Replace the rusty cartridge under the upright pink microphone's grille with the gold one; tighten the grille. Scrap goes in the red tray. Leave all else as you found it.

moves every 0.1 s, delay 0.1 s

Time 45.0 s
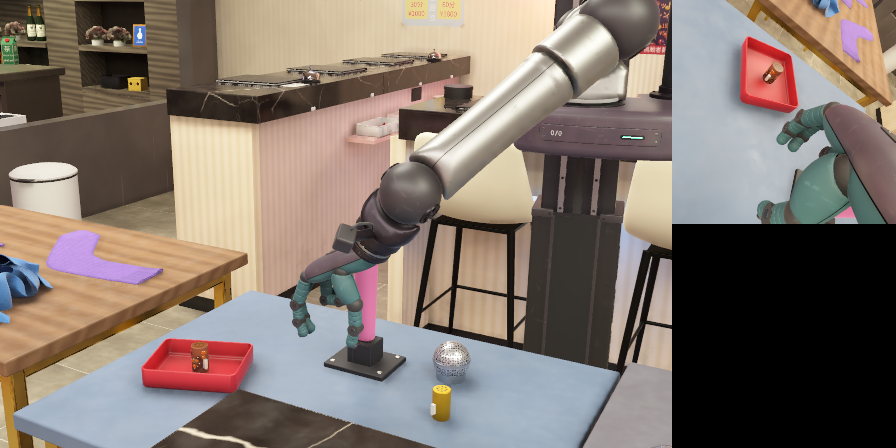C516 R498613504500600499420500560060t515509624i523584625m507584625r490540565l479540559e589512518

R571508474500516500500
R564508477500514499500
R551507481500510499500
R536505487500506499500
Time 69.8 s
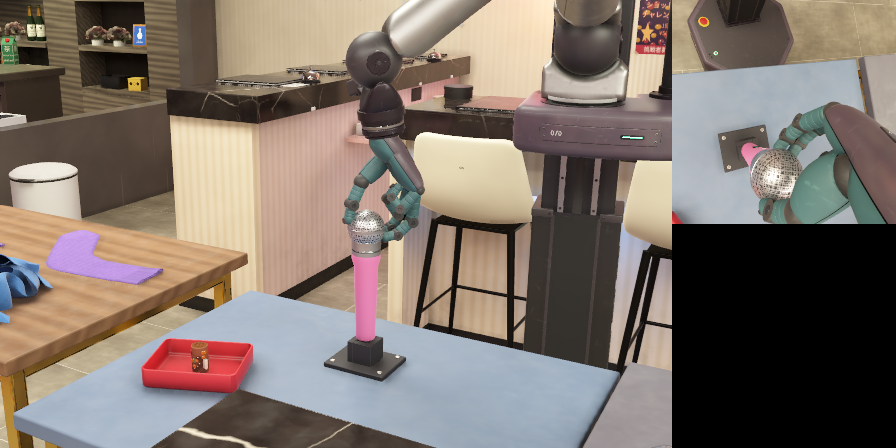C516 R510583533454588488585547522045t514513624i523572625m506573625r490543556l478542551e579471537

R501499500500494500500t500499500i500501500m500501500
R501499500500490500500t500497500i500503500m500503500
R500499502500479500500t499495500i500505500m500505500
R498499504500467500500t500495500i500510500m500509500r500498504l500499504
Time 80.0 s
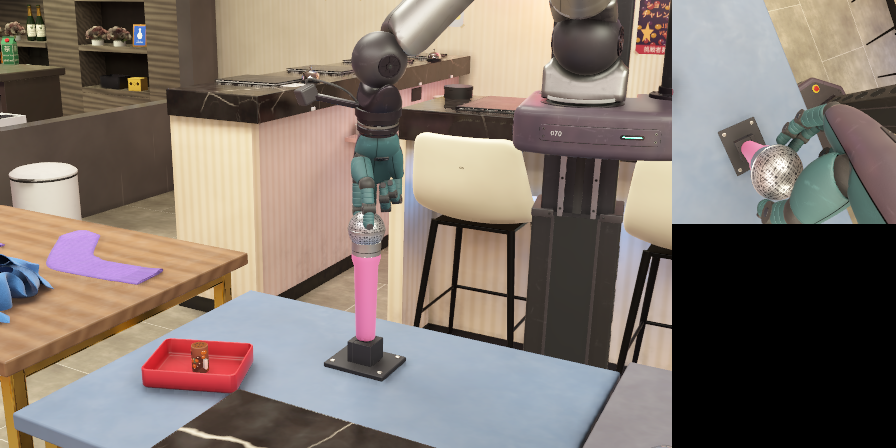C516 R508584533507588453488547587058t515510625i523583625m506583626r490541563l479539559e574464545

R495499497501427500500
R495499496500427501500r500499501
R497499495500427501500r500499501
R498499494500426500500
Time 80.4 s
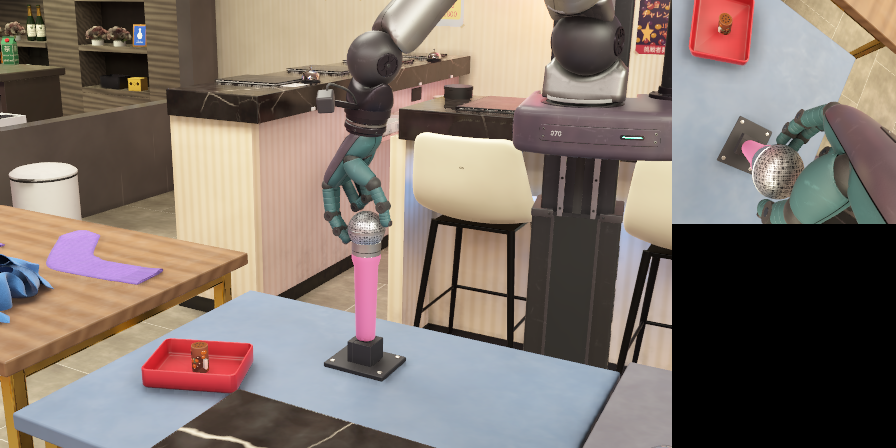C516 R508584532540588476425547546058t515510625i523583625m506583626r490541565l479539559e567461553

R500499494500426500500r500499501
R501499494500427500500
R503499494499427500500
R504499495499427500500
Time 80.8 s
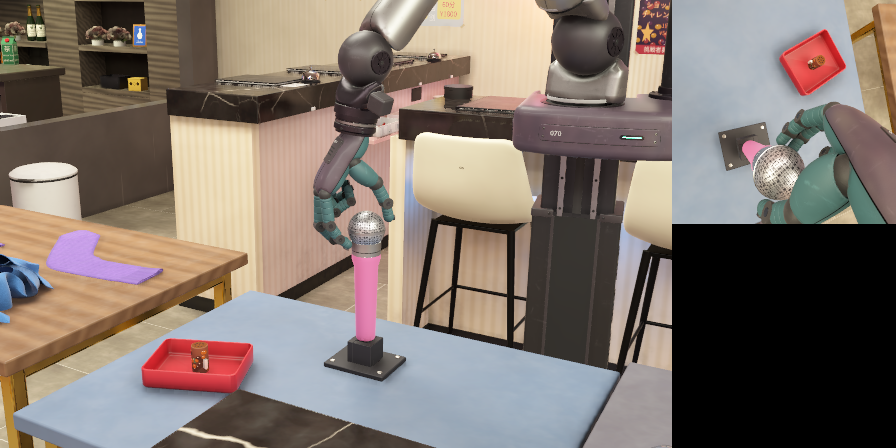C516 R507584532544588516417547471058t515510625i523583625m506583626r490540566l479539559e558459564

R505499496499426500500
R506499497500426500500
R508500499500427500500
R508499500499427500500
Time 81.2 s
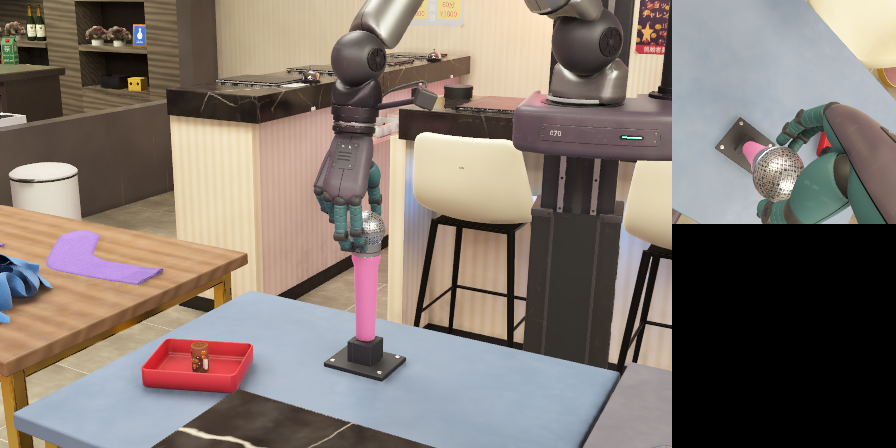C516 R508584531516588545470547417058t515510625i523583625m506583626r490540566l479539559e549461575

R508500502499427500500e476513527
R507499503499426500500e478514525
R506499505500426500500e480514522
R506499506500427500500
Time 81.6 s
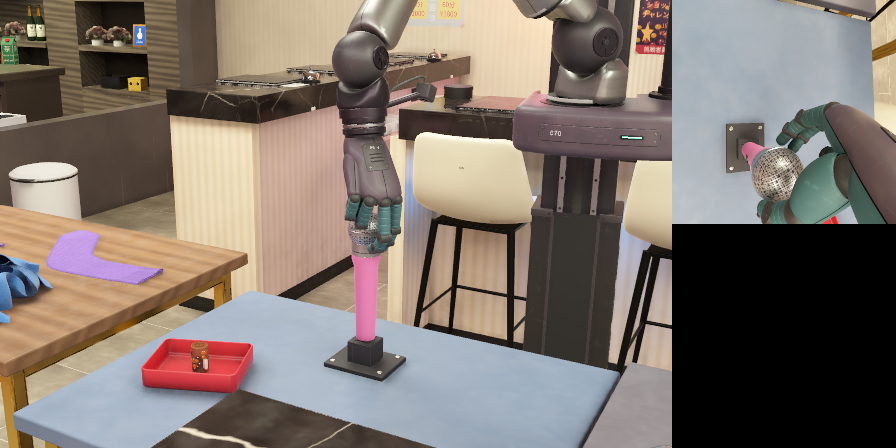C516 R509584531476588540545547424058t515510625i523583625m506583626r490540566l479539559e541465584

R505500506500431500500
R503500506500438500500
R502500505500449500500
R501499504500462500500
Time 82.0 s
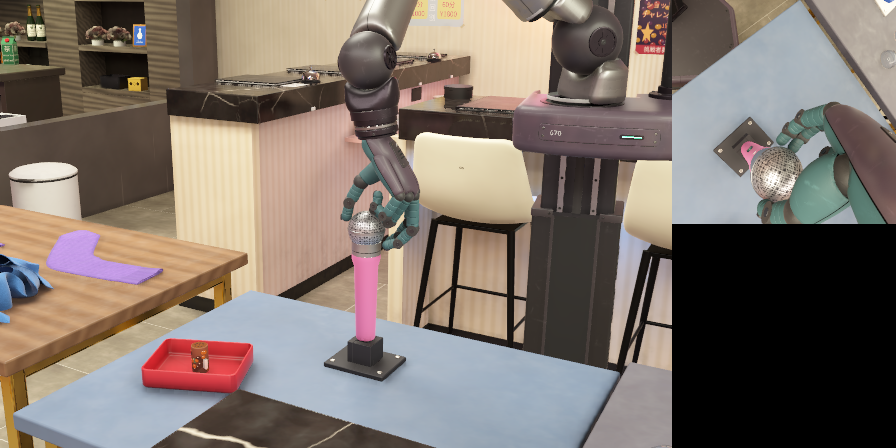C516 R509584532454588510586547480058t515510625i523583625m506583626r490540566l479539559e536469590

R501499503500476500500
R501499502500488500500
hold
hold
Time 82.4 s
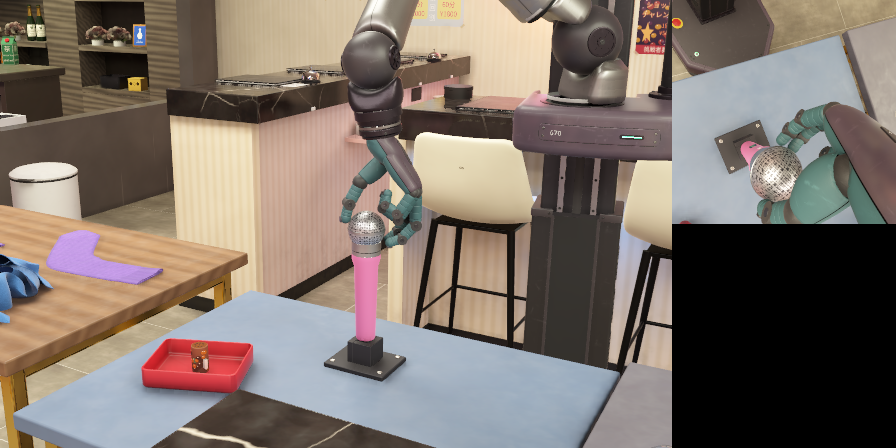C516 R509584532453588497588547505058t515510625i523583625m506583626r490540566l479539559e535470592

hold
R501500500500502500500t500505500i500495500m500495500
R501500500500503500500
Ri500495500m500495500
R501499501500502500500t500499500i500495500m500494500
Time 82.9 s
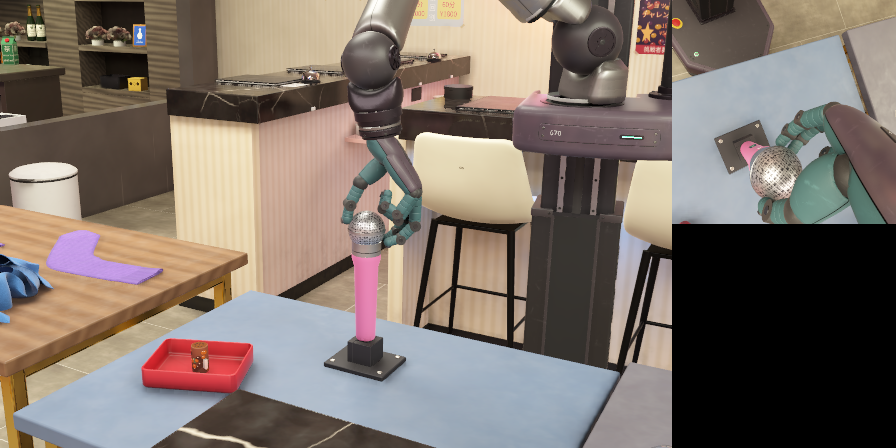C516 R509584532453588497588547504051t515513625i523579625m506579626r490540566l479539559e535470592

R501499501500503500500i500495500m500494500
R501499500500505500500i501500500m500494500
R501499499500511500500t501515498i500496499m500495498r500501499l500500499
R501499498500520500500t502530494i499488498m500490496r500500497l500500497
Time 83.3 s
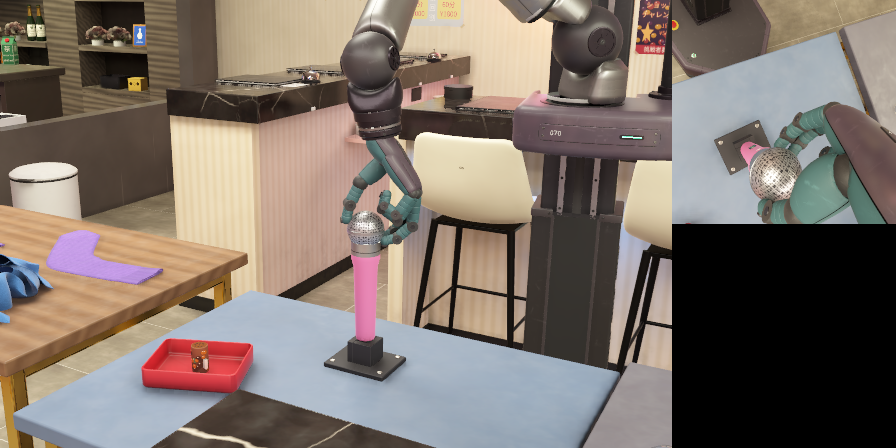C516 R509584532453588499588547501049t515511625i524575626m506574626r490540566l479539559e535470592

R500499497500533500500t503540489i498483496m500484494
R500499496500546500500t503537490i498483496m500483494r500500497
R499500496500557501500t504538489i498480495m499480493r500500497l501501498
R498500496500564501500r500500497l501501498
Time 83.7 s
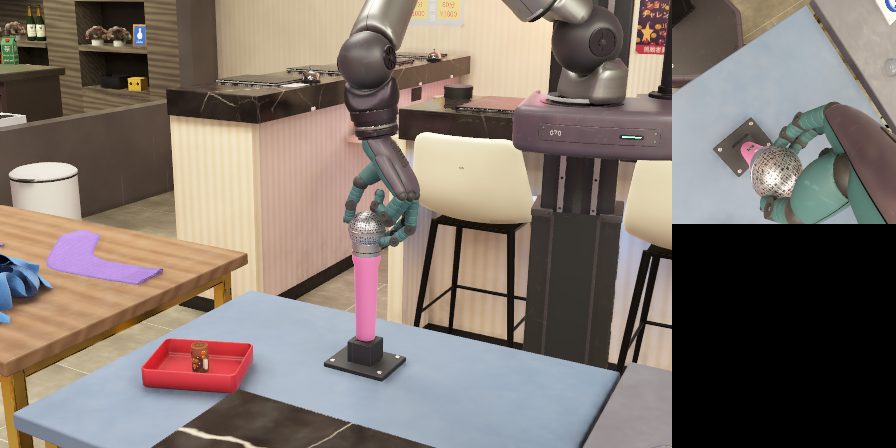C516 R509584532456588515583547471044t514516624i524574625m507575625r490540563l479539557e536469589

R496500497500567500500r500500497l501501498
R495499497499569500500t505539488i498482495r500500497l500500498
R494499498499569500500
R494500500500569501500r500501498l500500498
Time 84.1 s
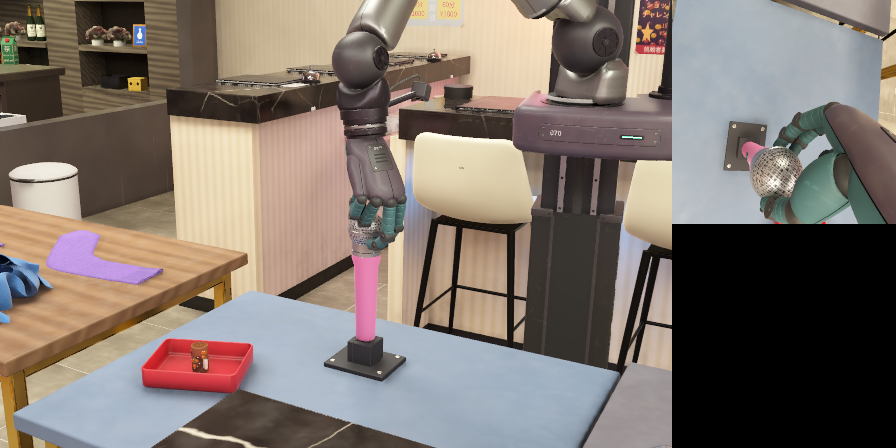C516 R509584531479588543539547421044t514515624i524573625m506574625r491540559l479540554e541465584

R494500501500569501500
R495500503500569501500
R496500504500570500500r499501499l500501499
R497500506500570500500e524493474
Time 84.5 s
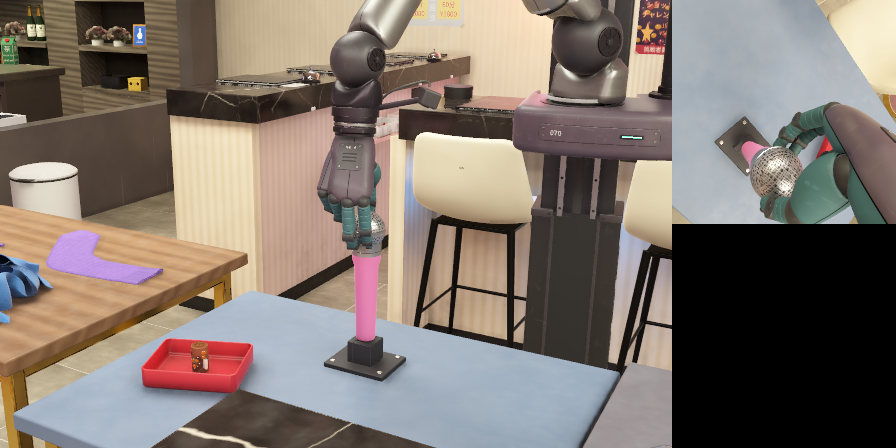C516 R508584531517588544467547418044t514515624i525573625m506574625r491541558l479540552e548461576

R497500506500569500500
R498500507500569500500t506539488r500501499l500501499
R500500507501569500500
R502500507501569500500
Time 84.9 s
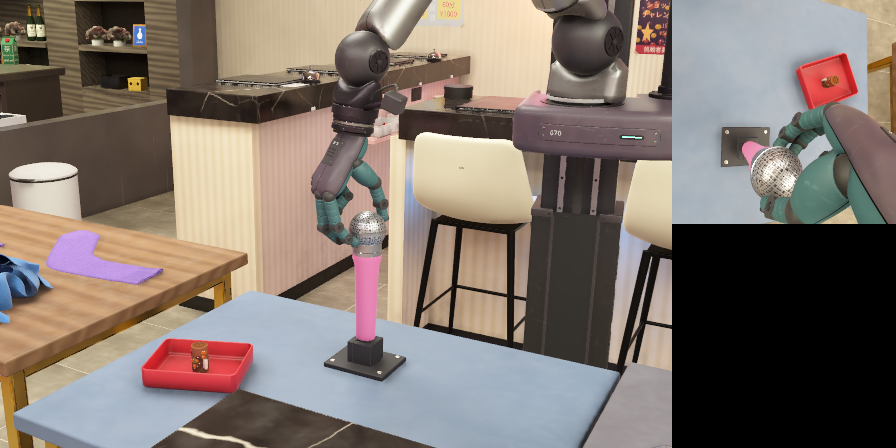C516 R507584532544588516417547469044t514515624i525573625m506574625r490542557l478542551e556459566

R503500507501569500500
R504500507500569500500
R505500506500569500500
R506500506500569500500
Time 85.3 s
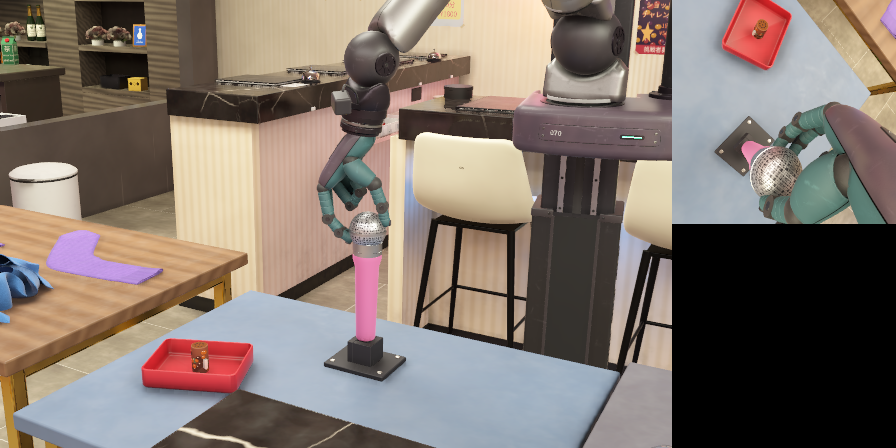C516 R507584533542588479422547541044t515515624i525574625m506574625r490542556l478542551e565460556

R507500504500570500500
R507500503500569499500
R507500501500564499500
R506500501500556499500
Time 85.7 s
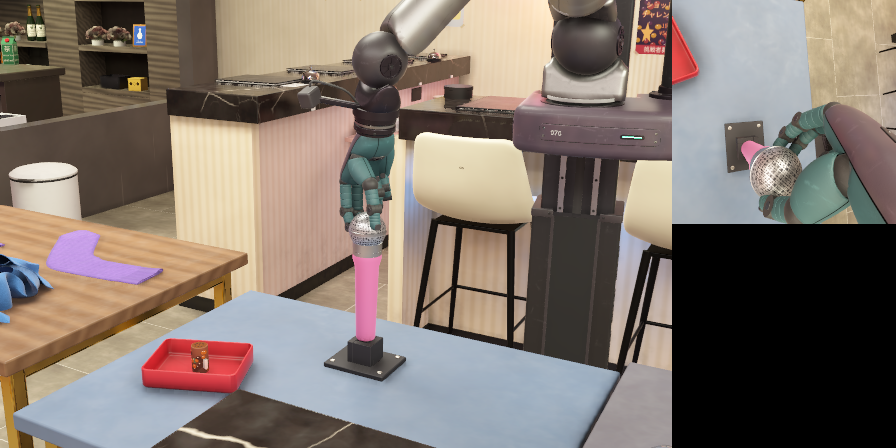C516 R508584533512588455477547585044t515515624i525574625m506574625r490542556l478542551e573463546

R505500500500546500500
R504500500500537500500
R503500500500532500500
R503500499499530500500
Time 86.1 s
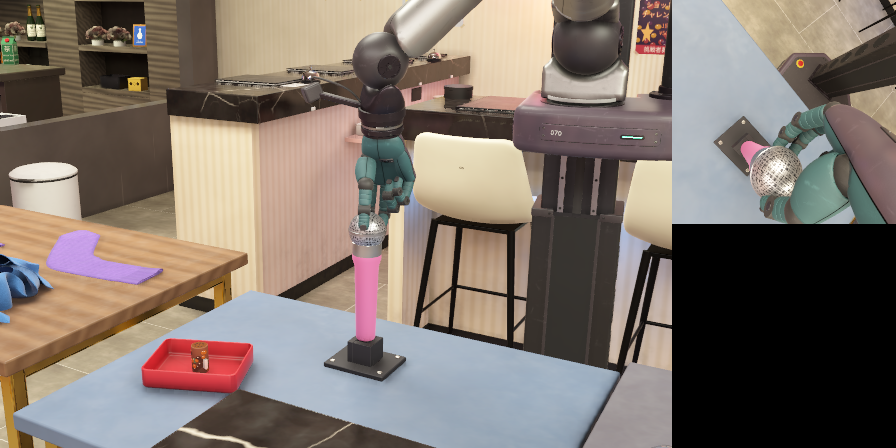C516 R509584533484588456530547583044t514515624i525574625m506574625r490542556l478542551e577467541

R503500499499530500500
R503500498499529500500
R502500499500523499500t509538488i496481495r500501500
R502500499500517499500
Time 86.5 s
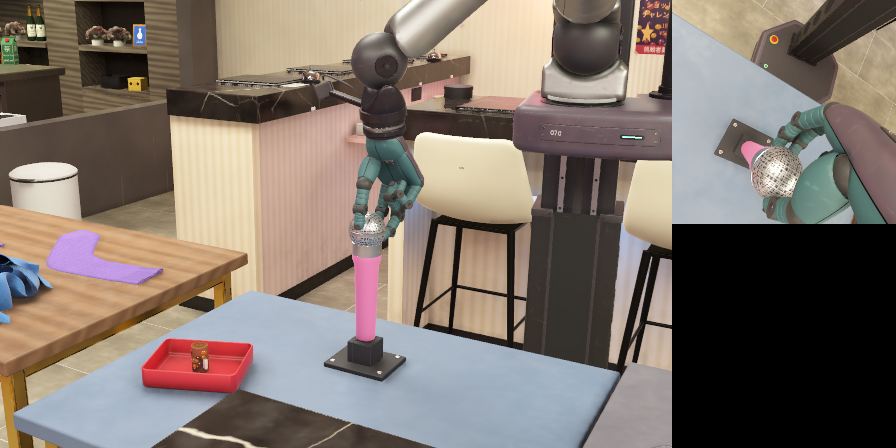C516 R509584533469588464557547568043t511516624i526573625m506575625r490542556l478542551e578469539

R502500499499513499500t513538488i495481495
R500499501500498500500
Rt517538489
hold
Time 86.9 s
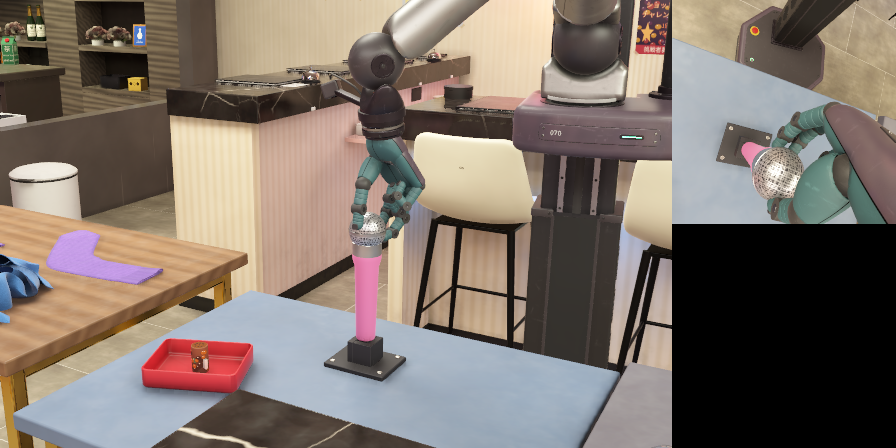C516 R509584533465588469566547559042t507517624i526573625m506575625r490543556l478542551e579470538

hold
Rt516538488i495480494
Rt512528494i496485497m500486496
Rt503508499i499496499m500496499
R501499501t500499500i500501500m500501500
Rt500497500i500503500m500503500
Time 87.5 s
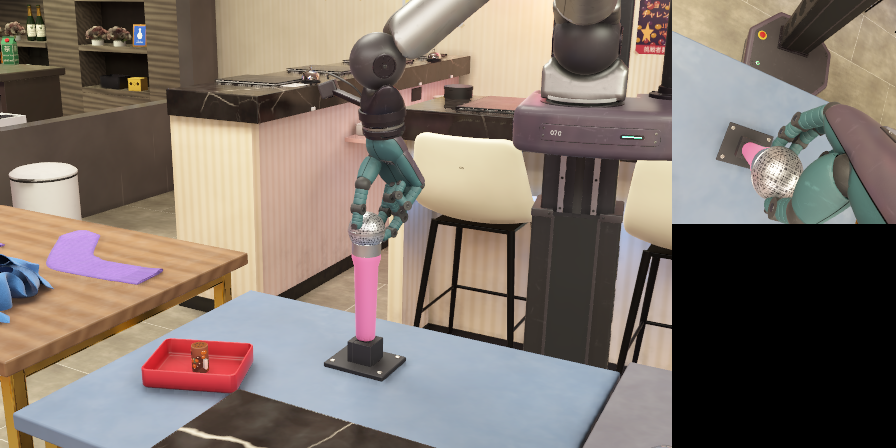C516 R509584533467589468562546563044t510515624i526575625m505575625r490543556l478542551e579470538

R502496501t501495500i500505500m500505500
R503486503t503484500i499518500m500517500r500500503l500499501
R505474506t504486500m500514500r500499504l501498505
R507461508t504492500i498510500r500498507l500498504
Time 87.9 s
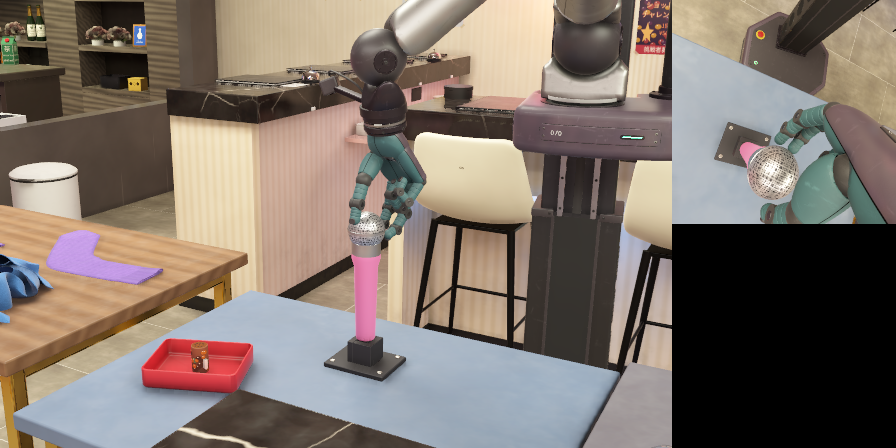C516 R510581533467589468563547562068t511504624i525587626m506587626r490543558l478541551e579469539

R509453510t502500500m501502500l501498506
R510446509499500500500t501502500i499499500r500500503
R511446509r500500502l501500504
R510454508499500500500r500500502l500500502
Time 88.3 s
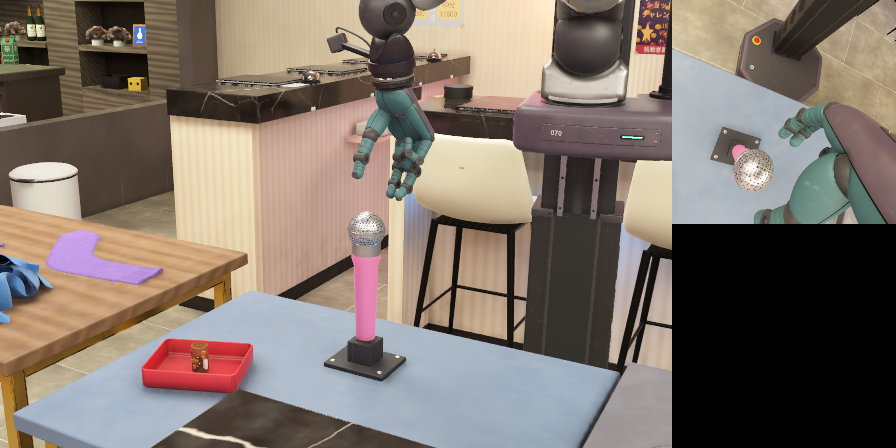C516 R513565536467588467563547562075t514501624i524592626m506592626r490541564l479539558e586459545

R508466506
R504482504r500499501
R502492502
hold
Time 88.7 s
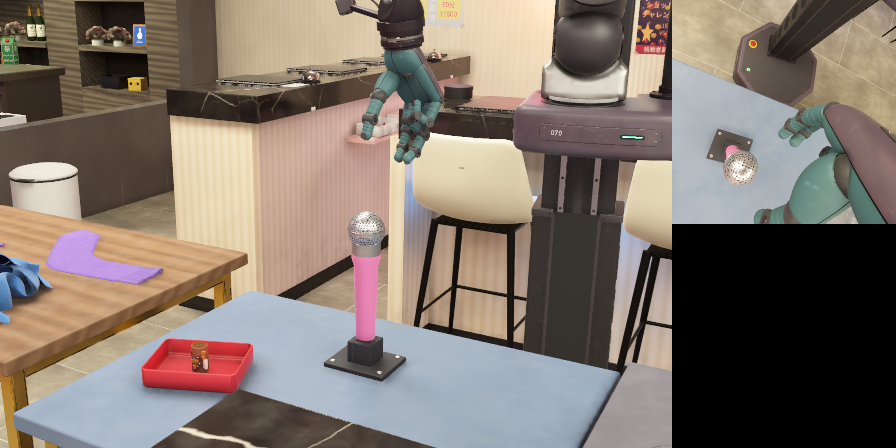C516 R515554537467588466563547562075t514502624i524592626m506592626r490541566l479539559e592452552

hold
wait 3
R499500501
hold
hold
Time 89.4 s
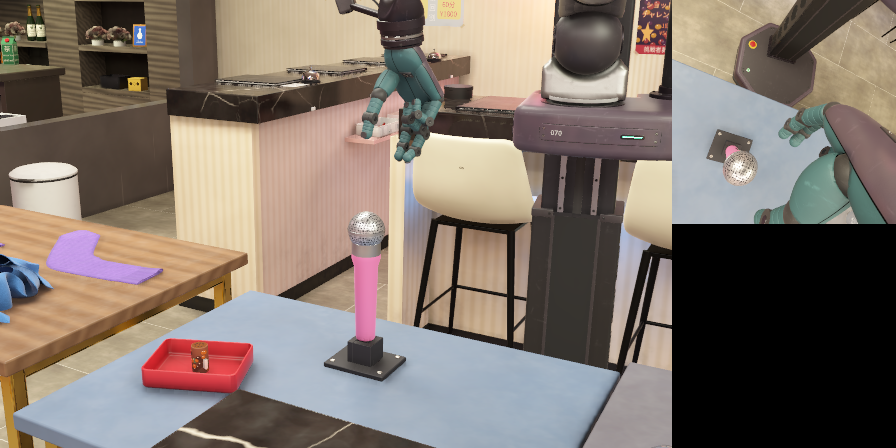C516 R515554537467588467563547562075t514502624i524592626m506592626r490540566l479539559e592452553

hold
hold
hold
hold
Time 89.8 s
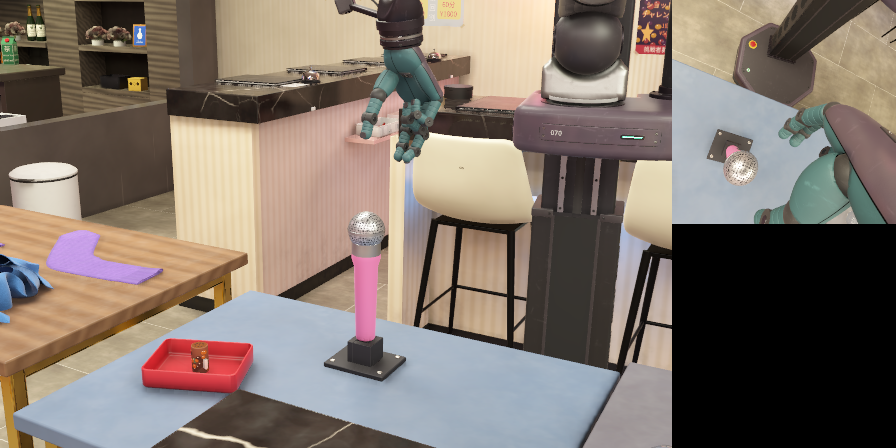C516 R515554537467588467563547562075t514502624i524592626m506592626r490540566l479539559e592452552

hold
hold
hold
hold
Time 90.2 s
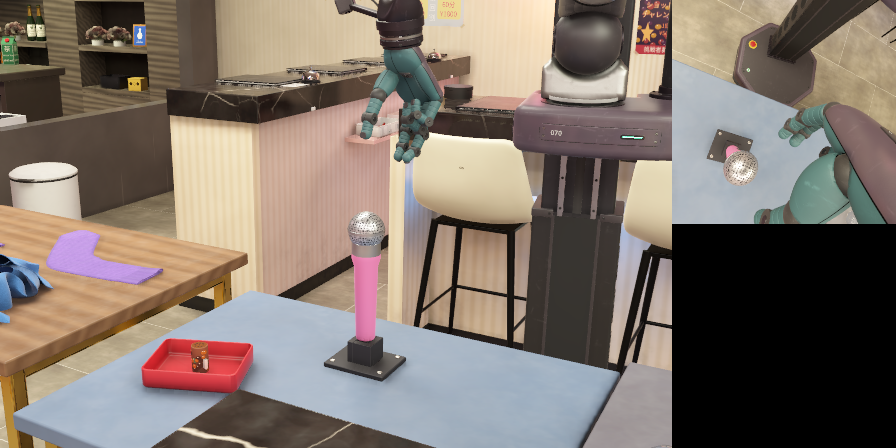C516 R515554537467588467563547562075t514502624i524592626m506592626r490540566l479539559e592452552

done
